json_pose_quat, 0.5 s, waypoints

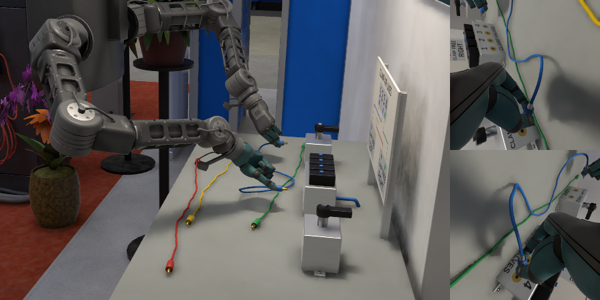R 611 -189 911, 82 -22 -52, 4 94 -33, 4, tips 14 33 124, 16 58 125, 7 45 63, -10 43 56. L 563 178 912, 56 38 -73, -35 91 21, 3, tips 14 -34 124, 17 -59 125, 7 -45 62, -10 -44 55. Base. Camera 816 -1644 1518, -21 92 -33, 97 24 3
{"right": {"position": [0.611, -0.189, 0.911], "rotation": [0.462, -0.060, 0.871, -0.157], "gripper": 0.004, "thumb": [0.014, 0.033, 0.124], "index": [0.016, 0.058, 0.125], "middle": [0.007, 0.045, 0.063], "ring": [-0.010, 0.043, 0.056]}, "left": {"position": [0.563, 0.178, 0.912], "rotation": [0.327, -0.131, 0.922, 0.161], "gripper": 0.003, "thumb": [0.014, -0.034, 0.124], "index": [0.017, -0.059, 0.125], "middle": [0.007, -0.045, 0.062], "ring": [-0.010, -0.044, 0.055]}, "base": [0.000, 0.000, 0.000]}

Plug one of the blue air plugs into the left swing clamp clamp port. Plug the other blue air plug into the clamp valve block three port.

{"right": {"position": [0.626, -0.154, 0.898], "rotation": [0.455, -0.175, 0.864, -0.125], "gripper": 0.000, "thumb": [0.016, 0.048, 0.119], "index": [0.018, 0.045, 0.120], "middle": [0.006, 0.045, 0.063]}, "left": {"position": [0.588, 0.199, 0.898], "rotation": [0.360, 0.024, 0.927, 0.102], "gripper": 0.000, "thumb": [0.018, -0.059, 0.114], "index": [0.020, -0.035, 0.114]}}
